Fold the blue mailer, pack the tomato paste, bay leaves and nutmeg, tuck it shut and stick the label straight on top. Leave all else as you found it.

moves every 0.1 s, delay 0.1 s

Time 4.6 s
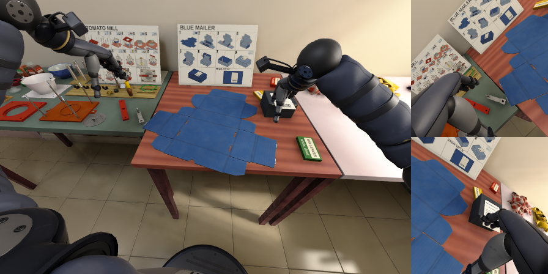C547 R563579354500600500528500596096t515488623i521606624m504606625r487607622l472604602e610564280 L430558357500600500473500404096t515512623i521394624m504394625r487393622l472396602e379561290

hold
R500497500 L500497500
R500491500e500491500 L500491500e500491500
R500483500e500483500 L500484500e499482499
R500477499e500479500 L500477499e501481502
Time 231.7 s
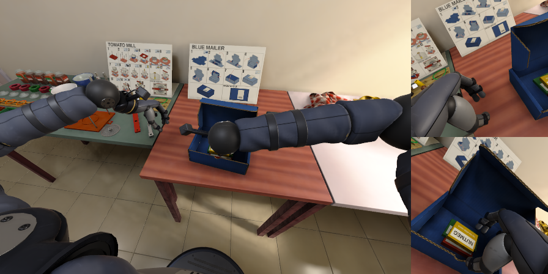C547 R519605333504599514528486595057t515510624i524583626m507583625r490541563l479539558e588540293 L462598355530595493476500403028t515475624i524432625m506432625r490460566l479461560e377561286

R504496474r500500502e503494497
Re501498499
R500501499r500499501
Rr500499501
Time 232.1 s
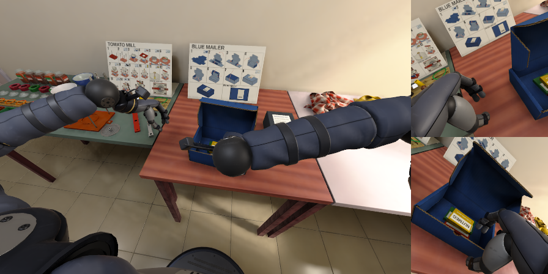C547 R521602321504599514528486595057t515511624i524583626m507583625r490541565l478539559e590538291 L462598355530595493476500403028t515475624i524432625m506432625r490460566l479461560e377561286

hold
hold
Ri500499500 L513503498500501500500t500496500i500504500m500504500
R501498500500500501500 L528506496500502500500
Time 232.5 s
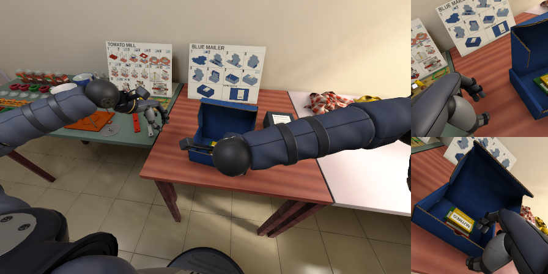C547 R521603321504599513528486595057t515511624i524583626m507583625r490540566l478539560e590538291 L462598355530595493476500403027t515475624i524432625m506432625r490460566l479461560e377561286

R507487501500500506500 L539510495500503500500t500496500i500504500m500504500
R515474502500500511500 L544511495500503500500t500496500i500505500m500504500
R521465501500500515500 L541513496500503500500m500504500
R523460501500500518500e548494465 L534514497t500497500i500505500m500504500
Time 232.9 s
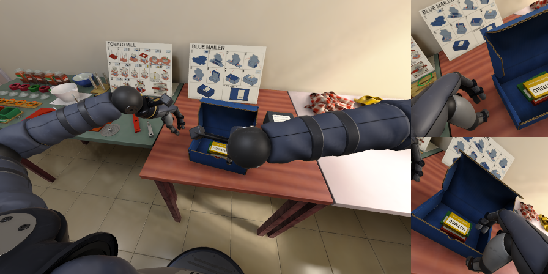C547 R525595322493599513530489595057t515511624i524582626m507583625r490540566l478539560e598537287 L479603352530595491472500404017t515470624i524438625m506438625r490460566l479461560e385569296

R523458502500501518500e546495462 L524515499t500496500i500505500m500504500
R522458503500500518500e541500461 L516514501i500505500m500504500
R521462507500500518500e535504463 L507508502t500496500i500505500m500505500
R521467512500500518500 L502503501t500496500i500505500m500505500
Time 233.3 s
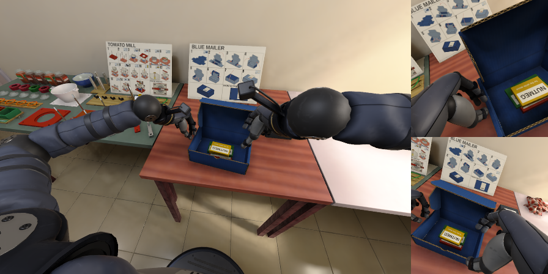C547 R533577323466593513532498595057t515511624i524582626m507583625r490540566l478539560e617536271 L489609352530595491471500404007t515466624i524444625m506443625r490460566l479461560e392575303

R517474521500500518500 L500503500501501500500t500496500i500505500m500505500
R514481531499500519500 L500506500t500496500m500505500
R512488540500501519500 L499508500500500500500t500496500m500503500
R511493544500501518500 L499510500t500496500
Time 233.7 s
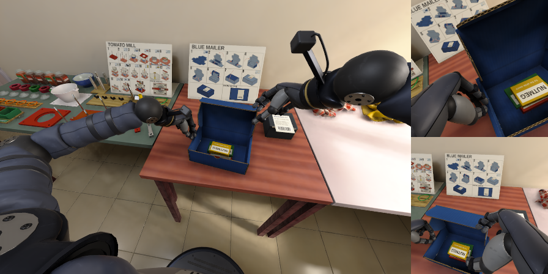C547 R540566334441580513531508595057t515511624i524582626m507583625r490540566l478539560e627541261 L489610353530595492470501405000t515461624i524449625m506449625r490460566l479461560e393576303

R509498542500500516500 L499514499t500495499i499503499m500502499
R506502538500500514500e496513508 L499518499t502483493i497508497m499509496r500499498l500499498
R502510527500501509500 L499522499t504471486i496514494m498514492r500500497l501500497
R499515516 L499526499t504469483i495515493m498515491l501500497
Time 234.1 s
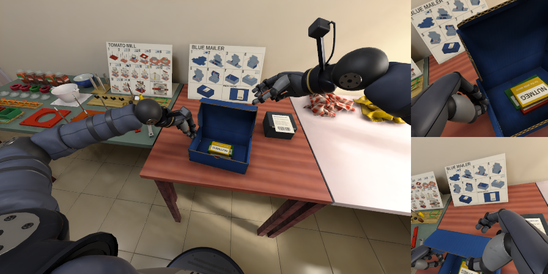C546 R543564351425565513529515595057t515511624i524582626m507583625r490540566l478539560e626548264 L489611354532595494471503404000t515458624i524452625m506451625r490459565l479461559e392577303

R499512508 L499526497r500500497l501500497
R500505504500500500500 Li494510495m498513492r500500497
Lt504473485r500500497l500500498
R500501504 Li495511494r500500497l500500498
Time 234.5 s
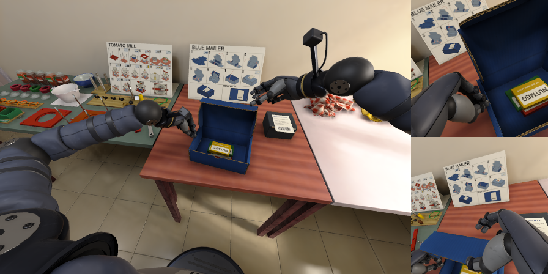C546 R542568354424564513529515595057t515511624i524582626m507583625r490540566l478539560e625551266 L489611355533594494471504404000t515454622i525454624m506452624r490460561l479461555e392577303

R500502504 Ll500499498
R500510503 Li496512494r500499497l500499498
R501518504 Li499514493l500499498
R500520504 Lt505480491i501509496m500510494r500499497l500499498
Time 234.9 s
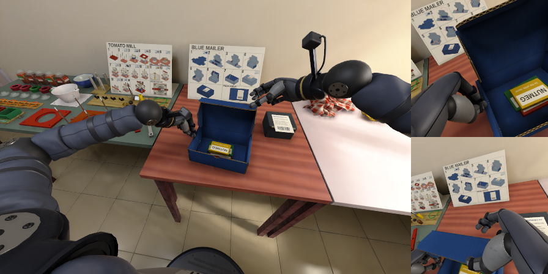C546 R542570353424564514529514595057t515511624i524582626m507583625r490540566l478539560e625552266 L490611355533594494471505405000t512454622i520453624m505451625r490459558l479460553e392577303

R500518503t500501500 L497526497t503489495i501504499m500506497l500499498
R500518502 Lt501498498i501498500m500501499r499499497l500499498
R499517501 Lt500504500i501495502m500498501r499499499
R499517499t500502500 Lr499498501l500500501
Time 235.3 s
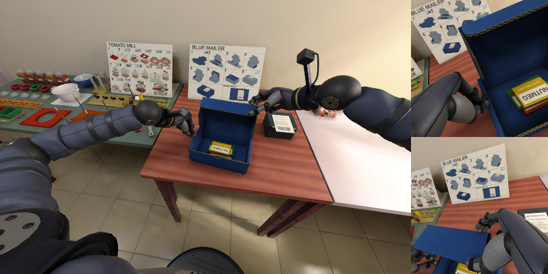C546 R543577353424564514529514595057t515510624i524582626m507583625r490540566l478539560e626555265 L489611355532594494471504404000t514456622i523455624m505451625r490458555l478459550e392577303

R498517496500500500500t500503500 Li502495502m500498501r500500503l501500503
R496517492503500499500 Lr500500504l501501503
R495517487507500498500 Lr500501503l501501503
R495516484511500497500t499502500m500499500 Li502494502
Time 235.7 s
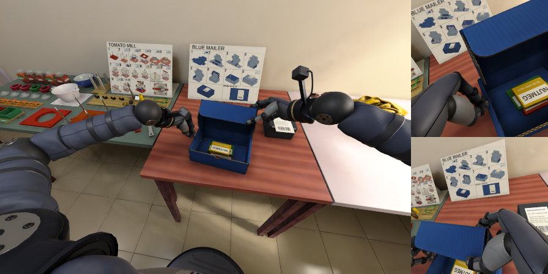C546 R541584349425564516529511595056t516512624i524582626m507583625r490540566l478539560e627559263 L489611355533594494471504404000t513458622i523455624m505449626r490458558l479459553e392577303

R494516482513500496500e506516486 Lt501500500r500500501
R494517483513500496500e505519486 Lm500501500r500500501
R494519484513500496500t498500500e503525486
R494521485513500496500m499498500e501529486
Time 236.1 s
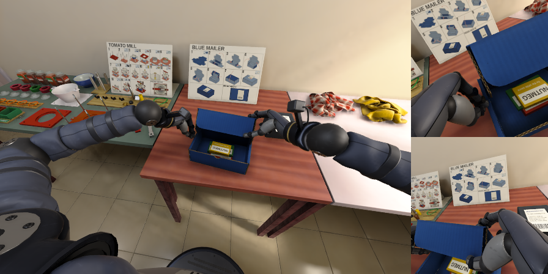C546 R539590341429564529529490595055t516513624i524582626m507584625r490540566l478539560e630566257 L489611355533594494471504404000t513458622i524455624m505449626r490458560l479460554e392577303

R495522487513500496500t498500500e500531485 Lt500500499m500501499
R496524490513500496500e498533484
R497524492512500497500t499501500m498497501e496531484
R499518497507500498500e497519490 Li502494502
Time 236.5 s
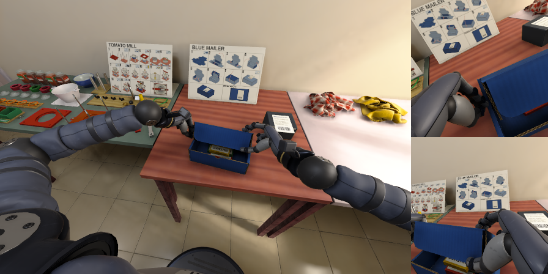C546 R537598335433561542527468591058t514510624i524582626m507584625r490540566l478539560e630579250 L489611355533594494471504404000t512459622i524455624m505449625r490459560l479460554e392577303

Rt500502500i500499500m498498501
Rt501507500i500497500m499498500r500500499l501500499
R501505505t501512499i499495499m500496499r500500497l501500497 Lm500501500
R501506505499500500500t501514499i499495499m500495499
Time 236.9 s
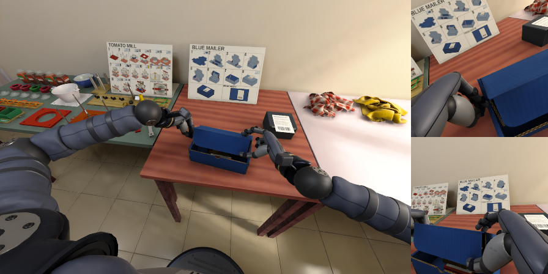C546 R536600333433560545527463589057t514510625i524580626m507583625r490540566l479539559e630584247 L489611355533594494471504404000t512459622i524454624m505450625r490459560l479460554e392577303

R500509504502500499500t501510500i500498500m499496500r500500497 Lt501499500
R499513503504500499500t500503500i500501500m499497500r500500497l501500497
R499516502503500499500t501500500m499498501
R500517503t501498500i500502501m499499501r500501497l500501498 Li502495502
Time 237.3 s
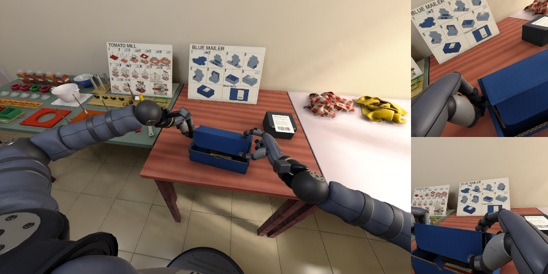C546 R536602333434558548526458587051t514515625i523578625m508583624r490540562l479539555e629587246 L489611355532594494471504404000t512459622i524454624m505450626r490459560l479460554e392577303

R500515504496501501500r500501499 Lm500501499
R501513505492501502500t501500500i500502500m498499500r500501500l500501501
R501509505493500502500r500501502l500500502 Lm501502499
R502506505r500500502l500500502
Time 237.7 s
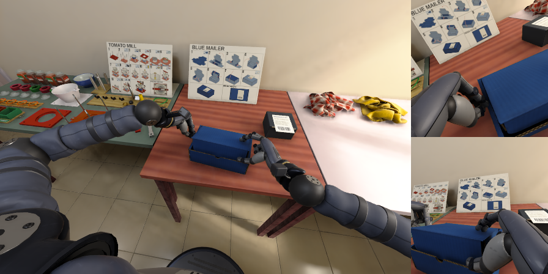C546 R536606332433559545526462589058t514509625i523580626m508585625r490541560l479540555e628589245 L489611355533594494471504404000t513459622i524454624m505450625r490459560l479460554e392577303

Rt501507500i500499500m499496500
Rt501509500i500498500m499494500r500500499l500500499
hold
R500505501496501500500
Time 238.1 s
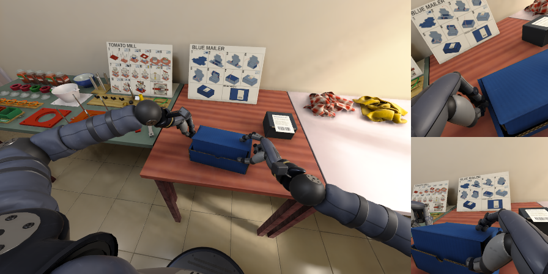C546 R536606332433559545526463589057t514510625i523579625m508586625r490541561l478540556e629588245 L489611355533594494471504404000t513459622i524454624m506450625r490459560l479460554e392577303

R499504496494501501500i500499500
R497504493
R497505491496500501500m498492499r499501498l500501499
R497508491496500501500t500500499m499494499e501499498 L501520496
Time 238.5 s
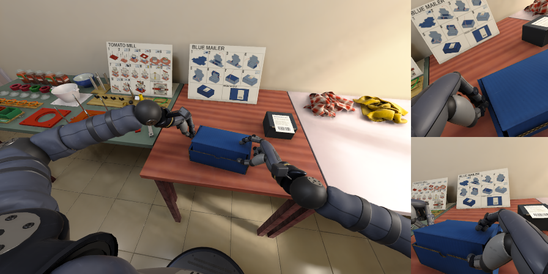C546 R535607329433560543527467590050t515517625i523578625m508586626r490541561l478540555e629588244 L489611355533594494471504404000t513459622i524455624m506450625r490459560l479460554e392577303

R498512493496500501500t500494500i500504500m499497500r500498504l501498503 L501516496
R499513497497500501500m499497500r500498504 L501512496
R500509499 L501511497
Rm499496500r500500502l500500502
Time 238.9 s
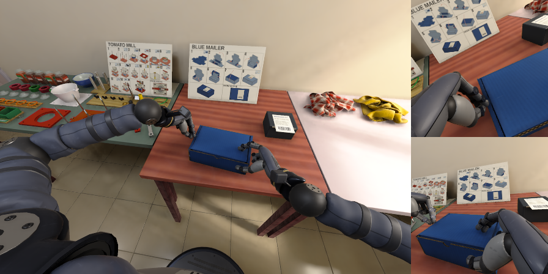C547 R534611325432561540528471592056t515512624i523582625m507585625r490540563l479538557e629589242 L489611354531595493471502404000t513459622i524453625m506450625r490459560l479460554e392577302

R500502501499500500500m499495500r500500502
hold
Rm499495499r500501501l500501501 Li501497501
R500501501500500500500m499495499r500501501 L500501501500500500500
hold
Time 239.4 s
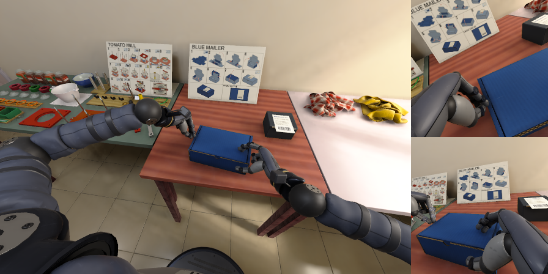C547 R534611325432561540528471592056t515511625i523582625m507583626r490540565l478539559e629589242 L489611354531595493471502404000t513459622i524453625m506450625r490459560l479460554e392577303

Lt500499500
Li500499500
Rm499497500
R501502501 L501501499499500501500
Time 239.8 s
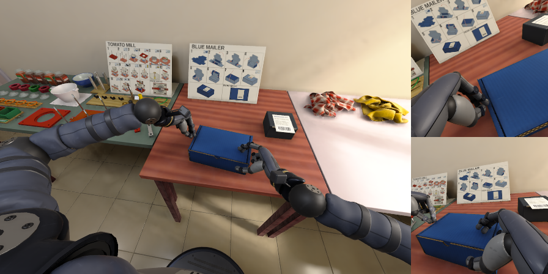C547 R534611325432561540528471592055t515511625i523582625m506581625r490540566l478539559e629589242 L489611354531595493471503404000t514459622i525451625m506450625r490459560l479460554e392577302

R500508501498500500500m499498500 L501500498498500502500i499500500
R500511500 L502499497498501502500i499501500
R500509499m499500500
L500500500
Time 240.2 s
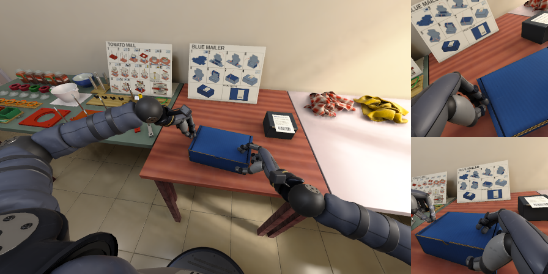C547 R534612325432561540528471592055t515511625i523582625m507581625r490540566l478539559e629590242 L489610353529595491470500404000t514459622i524450625m506450625r490459560l479460554e393576303

Rm498498501
Lt500498500
Rm497498502 Li499501499
hold
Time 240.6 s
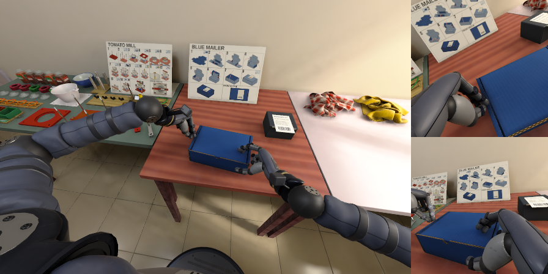C547 R534613325432561540528470591056t515511625i523582625m507582624r490540566l478539559e629590241 L489610353529595491470500405000t514459622i524451625m506450625r490459560l479460554e393576303

L500501502
hold
Rm497498501
hold
Rm496498501
hold
R500504502 L500499501
